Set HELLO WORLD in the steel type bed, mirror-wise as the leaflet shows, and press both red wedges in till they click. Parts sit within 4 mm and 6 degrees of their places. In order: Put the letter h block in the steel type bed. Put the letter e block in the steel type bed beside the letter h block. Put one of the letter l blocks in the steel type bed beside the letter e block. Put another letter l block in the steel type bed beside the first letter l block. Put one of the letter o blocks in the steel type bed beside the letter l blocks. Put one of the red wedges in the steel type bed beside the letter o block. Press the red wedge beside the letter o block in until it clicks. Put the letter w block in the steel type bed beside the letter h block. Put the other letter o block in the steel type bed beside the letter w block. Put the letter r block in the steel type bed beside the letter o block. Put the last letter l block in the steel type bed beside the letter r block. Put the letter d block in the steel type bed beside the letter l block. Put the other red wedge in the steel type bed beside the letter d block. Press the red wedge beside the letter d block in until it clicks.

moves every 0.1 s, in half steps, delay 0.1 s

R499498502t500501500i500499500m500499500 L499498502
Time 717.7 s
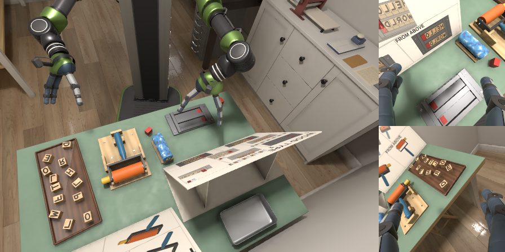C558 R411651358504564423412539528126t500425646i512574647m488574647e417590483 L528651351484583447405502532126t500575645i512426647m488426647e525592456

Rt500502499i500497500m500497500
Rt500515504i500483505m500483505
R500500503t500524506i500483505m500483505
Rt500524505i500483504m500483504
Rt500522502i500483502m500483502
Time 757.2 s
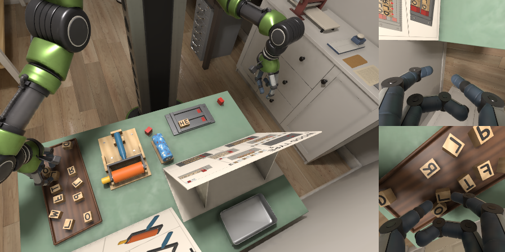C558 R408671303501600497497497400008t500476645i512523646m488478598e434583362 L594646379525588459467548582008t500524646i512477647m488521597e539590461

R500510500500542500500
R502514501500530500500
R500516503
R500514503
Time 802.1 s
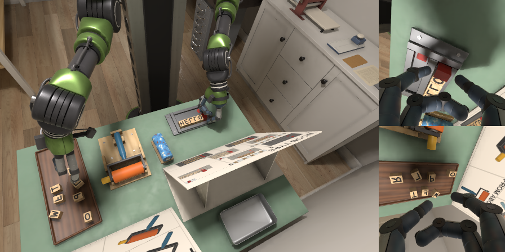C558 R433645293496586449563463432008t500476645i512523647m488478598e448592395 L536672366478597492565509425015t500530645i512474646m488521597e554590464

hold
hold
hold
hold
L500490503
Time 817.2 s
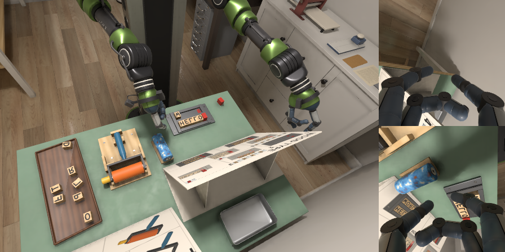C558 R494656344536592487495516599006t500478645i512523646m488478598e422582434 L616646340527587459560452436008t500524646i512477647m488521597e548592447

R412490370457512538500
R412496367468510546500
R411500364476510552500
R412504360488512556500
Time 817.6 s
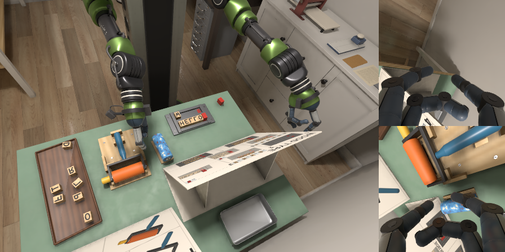C558 R481655325518592466495535594006t500478645i512523646m488478598e431585433 L616646340527587459560452436008t500524646i512477647m488521597e548592447

R414508361499512554500
R415512362512512554500
R417520366522512551500
R421528372525510546500
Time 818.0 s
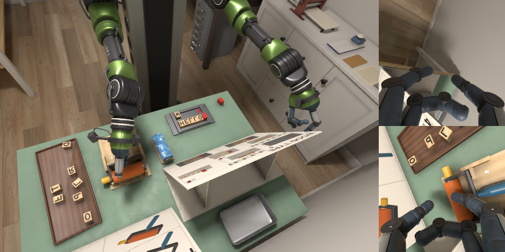C558 R464657299484592465490533594006t500478645i512523646m488478598e442590417 L616646340527587459560452436008t500524646i512477647m488521597e548592447

R425534380526510542500
R433538396521508535500
R442538410513506530500
R456538432509504522500
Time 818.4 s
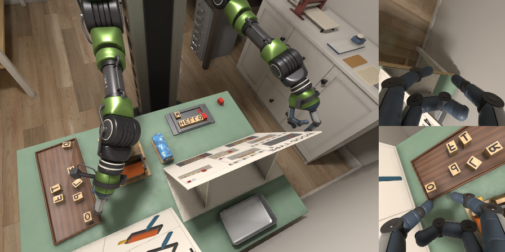C558 R451663280461590480489517598006t500478645i512523646m488478598e450591391 L616646339527587460560452436008t500524646i512477647m488521597e548592448

R469534452504502515500
R481528471
R491520488499500504500
R498512496
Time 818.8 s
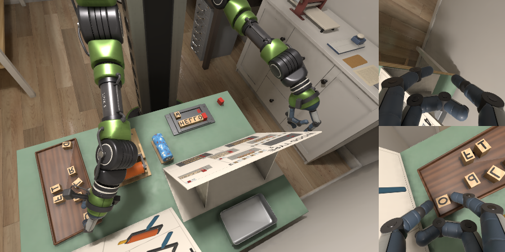C558 R445669271453586483489513598006t500478645i512523646m488478598e453589377 L616646339527587460560452436008t500524646i512477647m488521597e548592448

hold
hold
hold
R500504503
R500510503
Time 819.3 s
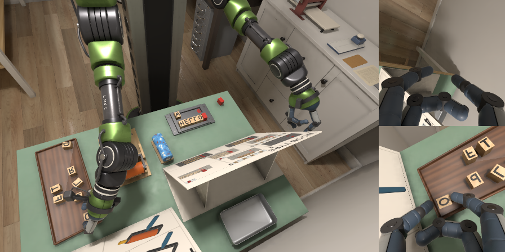C558 R445670271452586482489514598006t500478645i512523646m488478598e453588375 L616646340527587459560452436008t500524646i512477647m488521597e548592448

R500518503
R500524503
R499524502
R499518502
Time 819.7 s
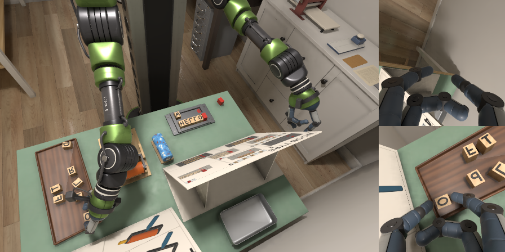C558 R445673271452586483489514598006t500478645i512523646m488478598e454588374 L616646340527587460560452436008t500524646i512477647m488521597e548592448

R499510502
hold
hold
hold
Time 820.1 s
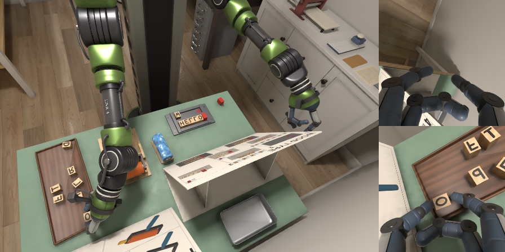C558 R445675271452586483489514598006t500478645i512523646m488478598e454587372 L616646339527587460560452436008t500524646i512477647m488521597e548592448

Rt500503500i500495501
hold
Ri500496500
hold
Rt500502500i500496499
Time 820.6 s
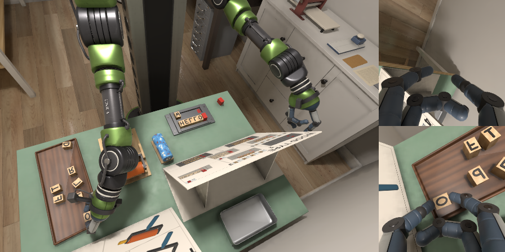C558 R445675271452586482489514598002t500480646i512520647m488478598e454587372 L616646340527587460560452436008t500524646i512477647m488521597e548592448

Rt500503500i500495499
Rt500504500i500494499
Rt500505499i500493498
hold
Rt500505498i500492497
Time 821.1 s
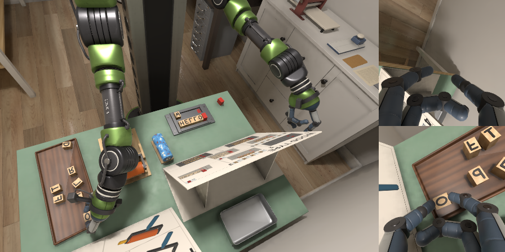C558 R445675271452586482489514598000t500481646i512518647m488478598e454587372 L616646340527587460560452436008t500524646i512477647m488521597e548592448

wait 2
R499492502
R500482503500502500500
R504466508498506496500
R511454518493512492500
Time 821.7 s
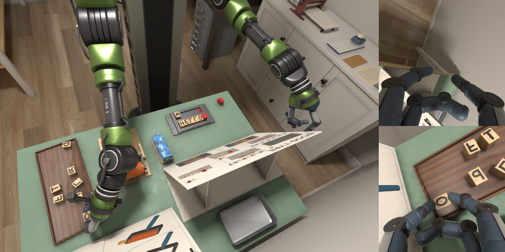C558 R445674271452586483489514598000t500481646i512518647m488478598e454587372 L616646340527587460560452436008t500524646i512477647m488521597e548592448

R524444535485526484500
R537440555475540474500
R551440575464556461500
R562444591457566453500
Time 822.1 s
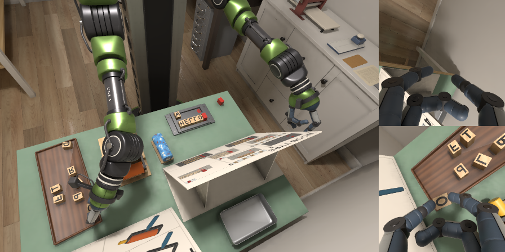C558 R450665277459589481507524597000t500481646i512518647m488478598e453590381 L616646340527587460560452436008t500524646i512477647m488521597e548592448

R566452599452572444500
R567458602451574439500
R564466602456576432500
R564474602464576428500
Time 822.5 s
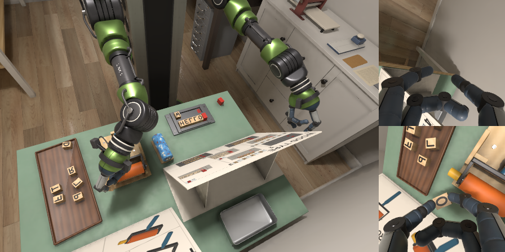C558 R462657293479593469553537576000t500481646i512518647m488478598e449592399 L616646340527587459560452436008t500524646i512477647m488521597e548592448

R562482601476576425500
R562490601489576424500
R562496601503578422500
R565500600514576421500
